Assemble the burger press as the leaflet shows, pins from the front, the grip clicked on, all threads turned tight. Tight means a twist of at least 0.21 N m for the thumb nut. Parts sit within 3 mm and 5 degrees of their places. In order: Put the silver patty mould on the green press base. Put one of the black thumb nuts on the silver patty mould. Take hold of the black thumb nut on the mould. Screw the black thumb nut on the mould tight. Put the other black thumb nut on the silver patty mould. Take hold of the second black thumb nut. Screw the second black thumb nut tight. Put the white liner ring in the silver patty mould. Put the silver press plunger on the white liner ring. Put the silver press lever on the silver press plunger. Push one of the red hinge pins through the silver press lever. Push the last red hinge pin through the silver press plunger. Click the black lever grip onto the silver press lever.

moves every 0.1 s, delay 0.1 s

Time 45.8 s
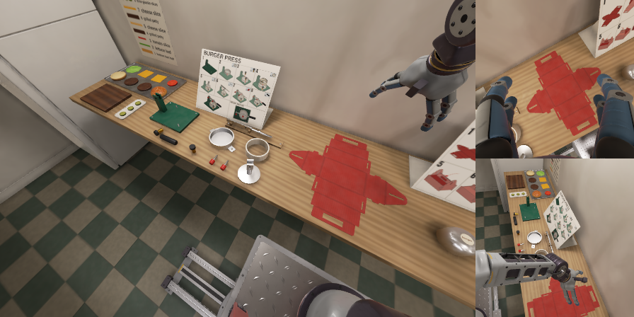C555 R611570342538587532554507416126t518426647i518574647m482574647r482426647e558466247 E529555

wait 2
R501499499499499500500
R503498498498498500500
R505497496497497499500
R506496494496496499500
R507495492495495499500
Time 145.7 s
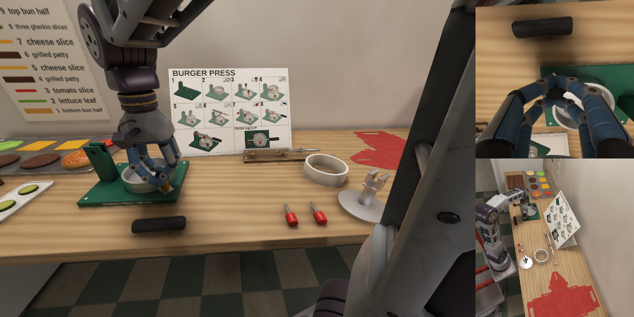C531 R455558327500600500400500506000t519496645i518506646m482505645r482495646e526474269 E479531

R500499499501557500500
R500499499501558501500
R500499500500558501500
R500499500500558501500
R500499500500558500500
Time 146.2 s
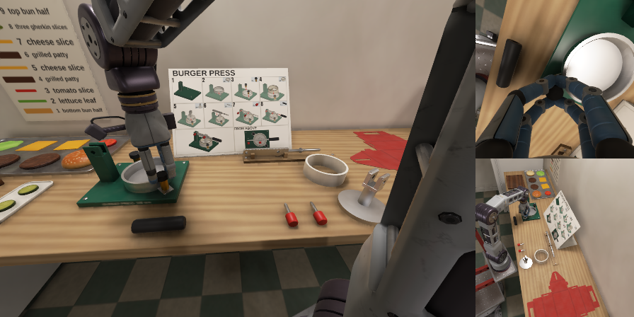C531 R455558327500600500455500589000t520496645i518506646m482504645r482494646e526474268 E479531

R500498499500558500500
R500498499500558500500
R500499500500558500500
R500499500500558500500
R500498500501558501500
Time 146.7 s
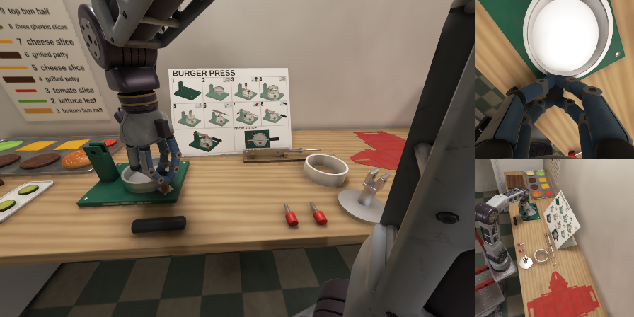C531 R455558327500600500554500584000t519496645i518506646m482504645r482494646e526474269 E479531

R500498500501557501500
R500498500500557500500
R500498500500558500500
R499498500500558500500
R500498500500554500500
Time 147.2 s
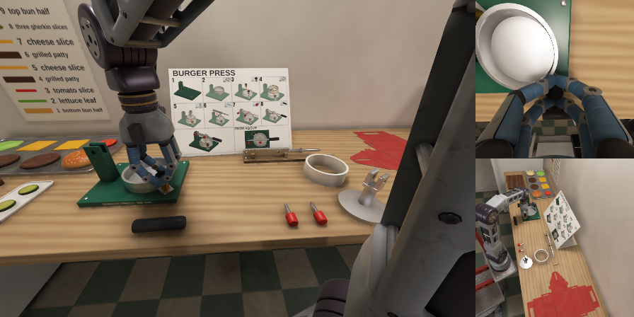C531 R455558327500600500600500495000t520496645i518506646m482504645r482495646e526474268 E479531

R500498500500535500500
Ri500466477m500467477r500534477
Rt499516490i500475484m500476484r500525484
R500499500500500500500t499501498i500493496m500494496r500507496
Rt499490501i500507500m500509501r500492500
Rt499490502i500509501m500510502r500491501
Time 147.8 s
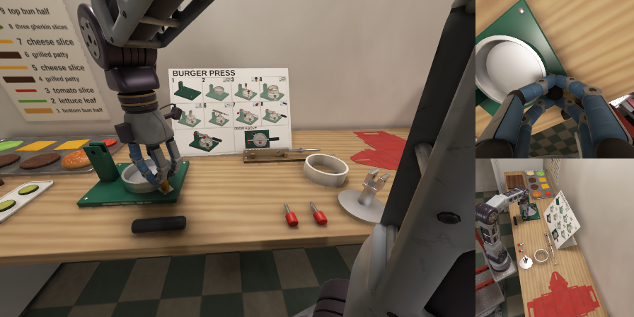C531 R455558327500600500590500456000t519495645i518506646m482505645r482494646e526474269 E479531

Rt499491502i500510501m500511502r500490501
Rt499495501i500508501m500509501r500492501
R500500500t500499500i500502500m500502500r500498500
Rr500501500
Ri500498500
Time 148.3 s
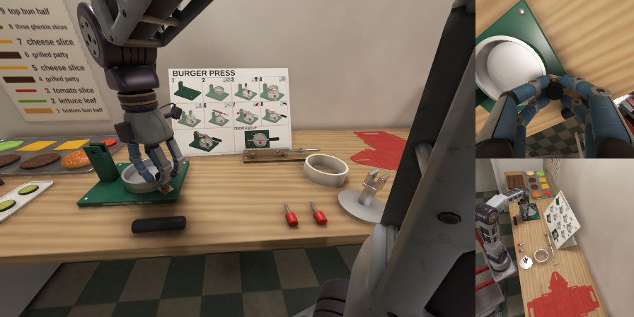C531 R455558327500600500590500456016t518485647i518516646m482516647r482484647e526474269 E479531

hold
Rm500499500
hold
R500500500500497500500
R500500500500477500500
R500500500500456500500
R500500500500445500500
R500500500500442500500
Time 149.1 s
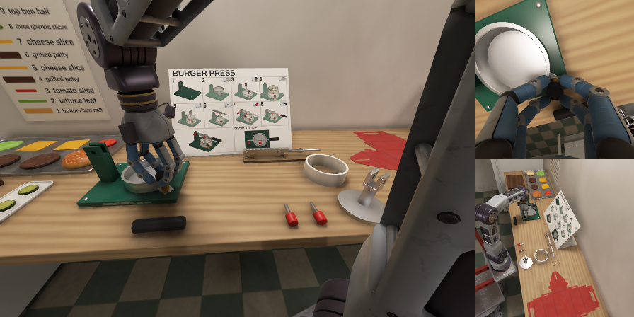C531 R455558327500600500599500486014t519485647i518515647m482515647r482485647e526474269 E479531

R500500500500442500500
R500500500500442500500
R500500500500442500500
R500500500500443500500
R500500500500443499500
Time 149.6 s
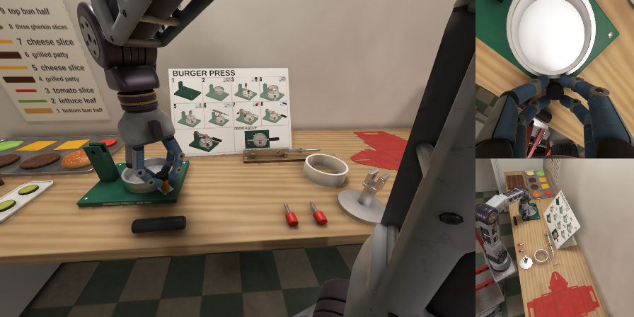C531 R455558327500600500562500579014t519485647i518515647m482515647r482485647e527474268 E479531

R500500500500442499500
R500500500500442500500
R500500500500442500500
R500500500500442500500
R500500500500442499500
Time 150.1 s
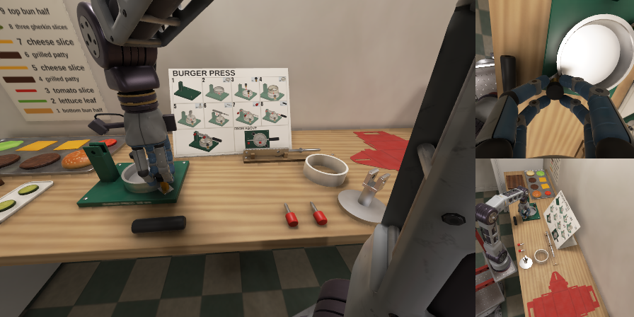C531 R455558327500600501464499593014t519485647i518515647m482515647r482485647e527474268 E479531

R500500500500443499500
R500500500500443499500
R500500500499442500500
R500500500499442500500
R500500501500442500500
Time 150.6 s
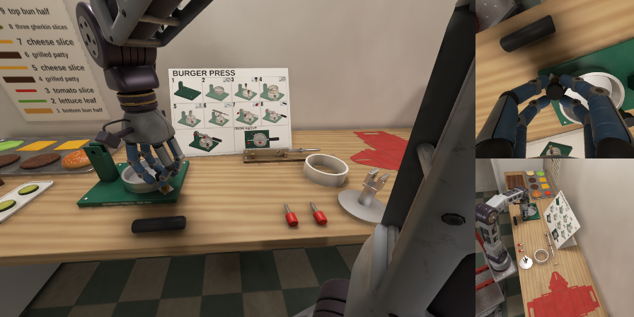C531 R455558327500600501401500516014t519485647i518515647m482515647r482485647e527474268 E479531

R500500500500442499500
R500500500500442499500
R500500500500443500500
R500500500500443500500
R500500500500442500500
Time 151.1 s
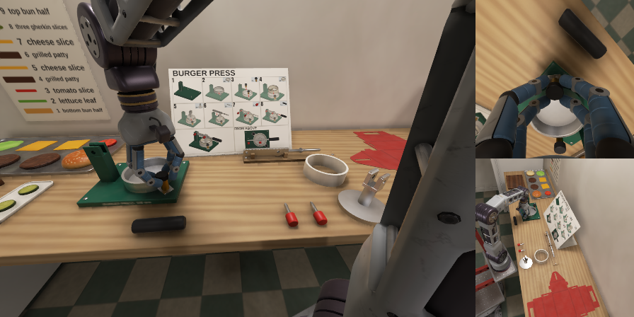C531 R455558327500600500437500423014t519485647i518515647m482515647r482485647e526474268 E479531

R500500500500442499500
R500500500500442500500t500502500i500498500m500498500r500502500
R500500500500442500500t500506500i500495500m500495500r500505500
R500500500500446500500m500495500r500505500
R500500500500466500500t500506500i500495500m500495500r500505500
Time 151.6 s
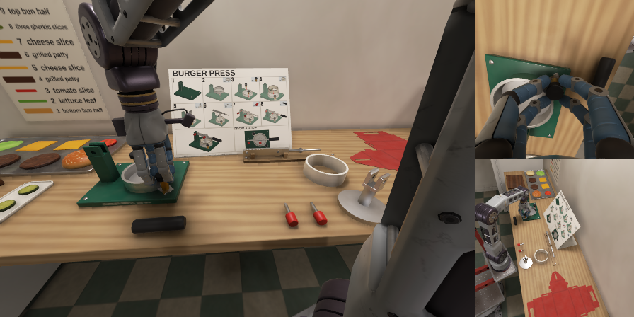C531 R455558327500600500535500406010t519487647i518513647m482513647r482487647e526474268 E479531

R500500500500487500500t500506500i500495500m500494500r500505500
Ri500495500m500494500r500506500
R500500500500504500500t500502499m500497499r500504499
R500500500500523500500t500512494i500483492m500483492r500517492
R500501500500544500500t500522488i500470482m500470482r500530482
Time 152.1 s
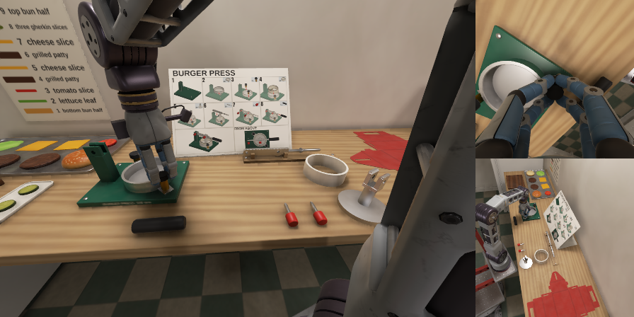C531 R455558327500600500560500420000t519493648i518509648m482509648r482491648e527474268 E479531

R500500500500555500500t499528483i500463474m500462473r500537474
R500500500500558500500m500464475
R500499500500558500500
R500499500500558500500
R500499500500558500500
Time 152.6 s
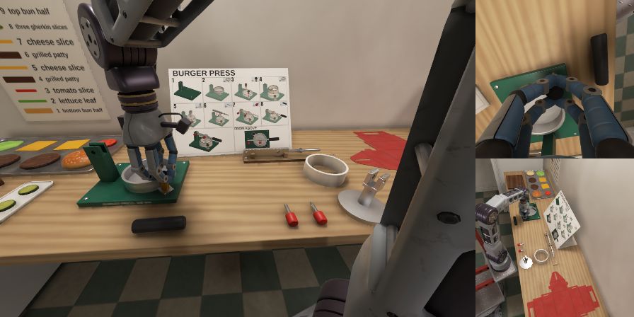C531 R455558327500600500473500404000t519497646i518506646m482505646r482495646e526474269 E479531

R500499500501558500500
R500499500501558501500
R500499500500558501500
R500499500500558501500
R500499500500558500500
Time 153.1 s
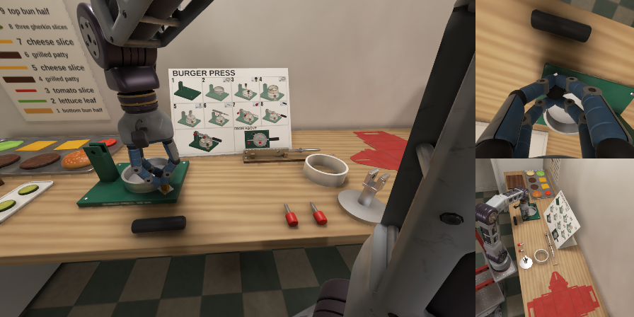C531 R455558327500600501403500475000t519497646i518506646m482505646r482495646e526474268 E479531

R500499500500558500500
R500499500500557501500
R500499500501557501500
R500499500500558500500
R500499500500558500500
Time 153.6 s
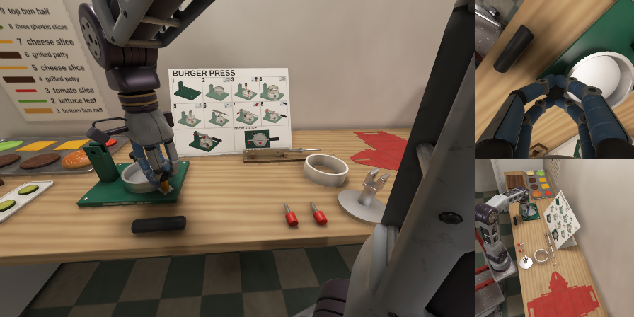C531 R455558327500600501429500571000t519497646i518506646m482505646r482495646e527474268 E479531

R500499500500558500500
R500499500501558500500
R500499500500558500500
R500499500500558501500
R500499500500558501500
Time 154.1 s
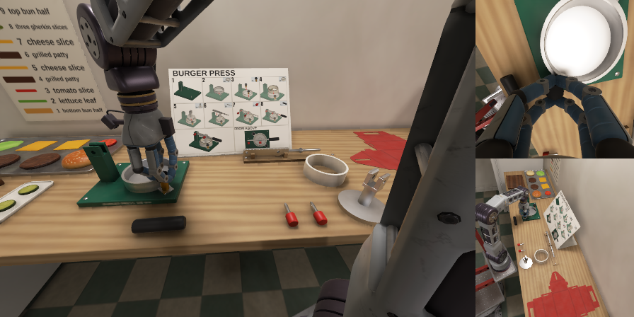C531 R455558327500600500526500597000t519497646i518506646m482505646r482495646e526474269 E479531

R500499500501558500500
R500499500500558500500
R500499500500558500500
R500499500500558500500
R500499500500557500500
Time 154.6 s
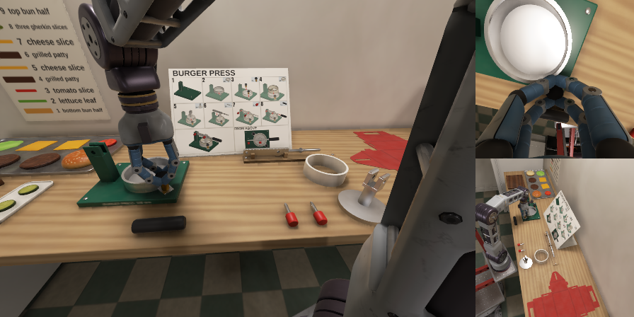C531 R455558327500600500597500526000t519496646i518506646m482505646r482495646e526474268 E479531

R500499500500554500500
R500499500500535500500
Rt499524484i500465475m500466476r500534476
R500499500500502500500t499517489i500474483m500475484r500525484
Rt499501497i500493495m500494495r500506495
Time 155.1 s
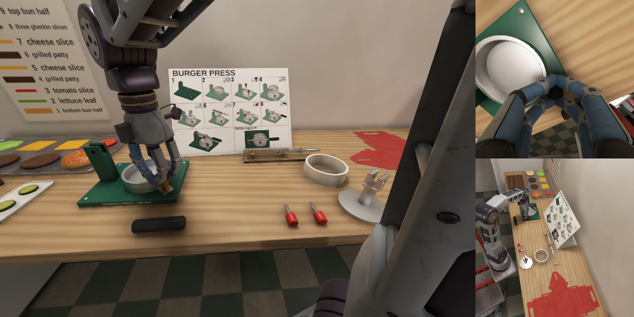C531 R455558327500600500590500456000t519497646i518506646m482505646r482495646e526474269 E479531

Rt499490500i500507500m500508500r500492500
Rt499490501i500509501m500510501r500491501
Rt499490502i500510502m500511502r500490502
Ri500508501m500509501
Rt500499500i500502500m500503500r500498500
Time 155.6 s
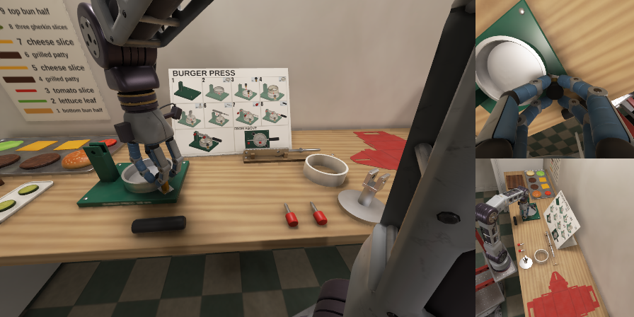C531 R455558327500600500590500456012t518486646i518514647m482514646r482486646e526474269 E479531

Rm500499500
Rt500501500i500498500r500501500
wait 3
R500500500500477500500
R500500500500454500500
R500500500500443500500
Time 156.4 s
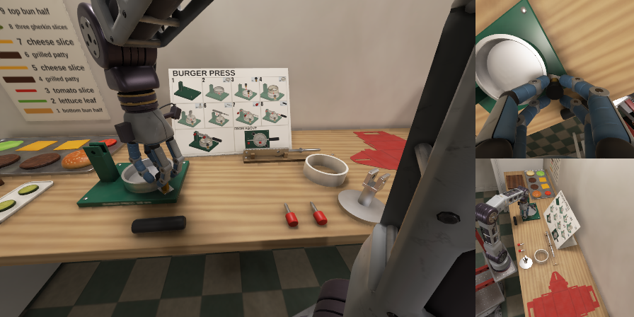C531 R455558327500600500594500466014t518485647i518515647m482515647r482485647e526474269 E479531

R500500500500442500500
R500500500500442500500
R500500500500442500500
R500500500500443500500
R500500500500443500500
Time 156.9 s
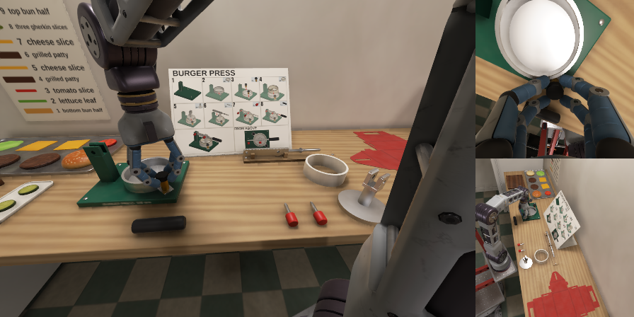C531 R455558327500600500577500564014t518485647i518515647m482515647r482485647e526474268 E479531

R500500500500442499500
R500500500500442499500
R500500500500442500500
R500500500500442500500
R500500500500442500500
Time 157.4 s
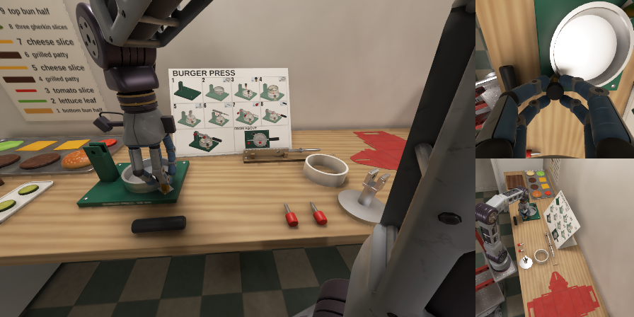C531 R455558327500600501484499599014t518485647i518515647m482515647r482485647e526474268 E479531

R500500500500442499500
R500500500500443499500
R500500500500443499500
R500500500499442500500
R500500500499442500500
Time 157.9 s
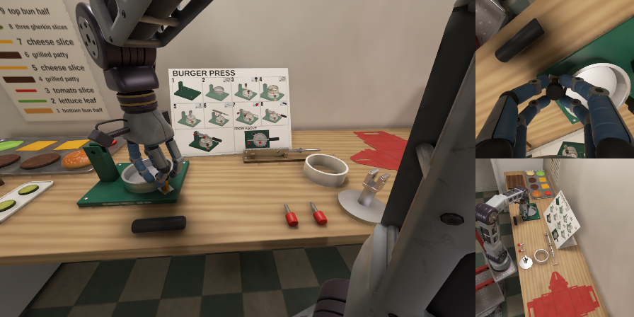C531 R455558327500600501407500536014t518485647i518515647m482515647r482485647e526474268 E479531

R500500501500442500500
R500500500500442500500
R500500500500442499500
R500500500500443499500
R500500500500443500500
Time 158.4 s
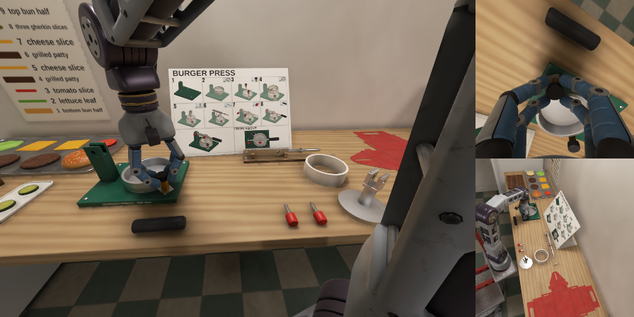C531 R455558327500600500422500437014t518485647i518515647m482515647r482485647e526474268 E479531

R500500500500442500500
R500500500500442500500
R500500500500442499500t500502500i500498500m500498500r500502500
R500500500500442499500t500505500i500495500m500495500r500505500
R500500500500446500500t500505500i500495500r500505500
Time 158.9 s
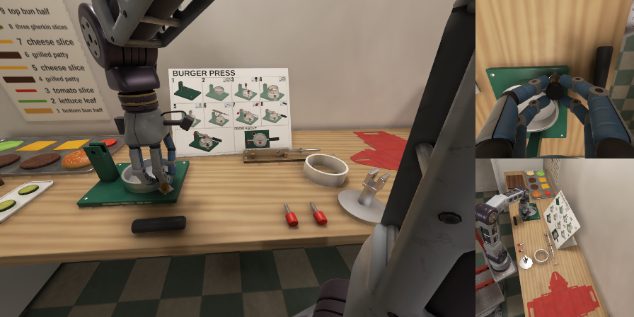C531 R455558327500600500515500401013t518485647i518515647m482515647r482485647e526474269 E479531

R500500500500466500500t500505500i500494500m500495500r500505500
R500500500500487500500t500505500i500494500m500495500r500506500
Rt500505500i500494500m500495500r500506500
R500500500500504500500i500499499m500494499r500500499
R500500500500523500500t500510495i500484492m500485493r500515492
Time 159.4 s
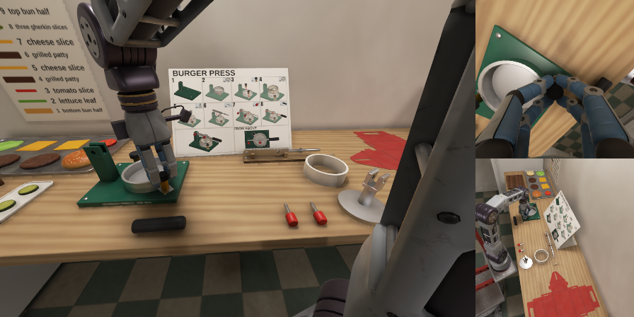C531 R455558327500600500562500422001t519492647i518509648m482509647r482491648e526474269 E479531

R500500500500544500500t500519488i500471482m500473483r500528483
R500500500500555501500t500527482i500461473m500463473r500538474
R500499500501558501500t499525484i500463475m500465476r500536476
R500499500500558500500
R500499500500558500500
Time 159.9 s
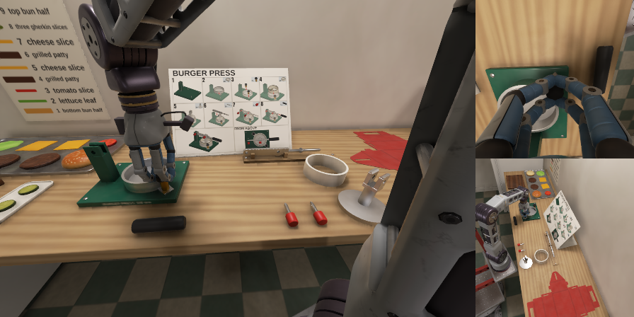C531 R455558327500600501494501400000t519496645i518505646m482505645r482495645e527474268 E479531

R500499500500558500500r500534476
R500499500500558501500
R500499500500558501500
R500499500500558500500
R500499500500558500500
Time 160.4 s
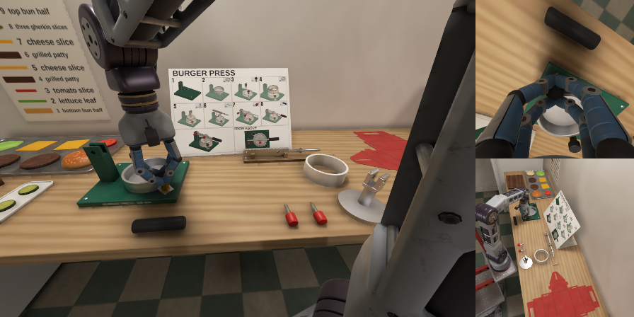C531 R455558327500600500410500455000t519496645i518505646m482505645r482495645e526474268 E479531

R500499500500558500500
R500499500501557501500
R500499500501557500500
R500499500500558500500
R500499500500558501500
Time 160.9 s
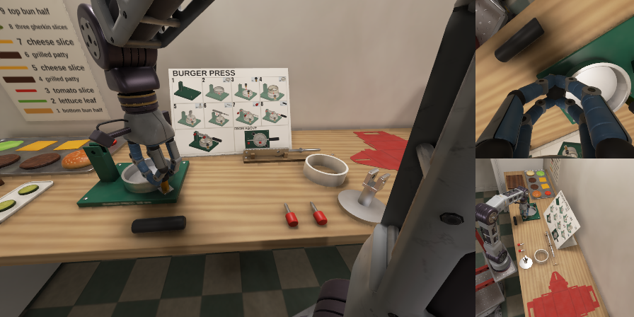C531 R455558327500600501416500554000t519496645i518505646m482505645r482495645e526474268 E479531

R500499500500558501500
R500499500500558500500
R500499500500558500500
R500499500501558500500
R500499500501558500500
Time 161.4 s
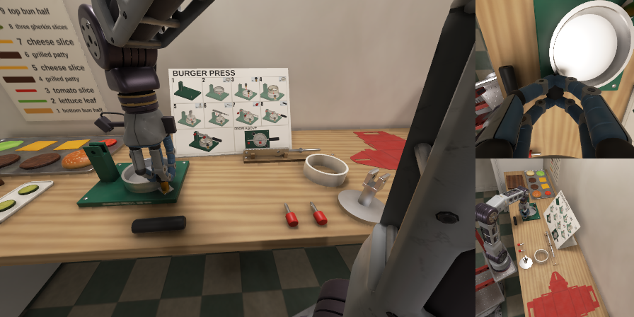C531 R455558327500600500505500600000t519496645i518505646m482505645r482495645e526474269 E479531

R500499500500558501500
R500499500500558501500
R500499500500558500500
R500499500500557500500
R500498500500557500500
